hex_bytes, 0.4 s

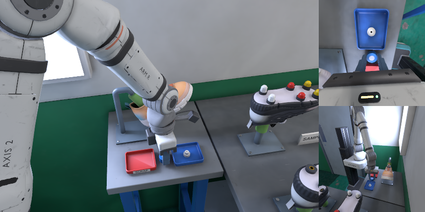R -12 573 464, 0 100 0, 25 0 -97, 31. Camera 592, -3 63 78, 100 5 0

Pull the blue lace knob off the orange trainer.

7FE8027F4800800800994
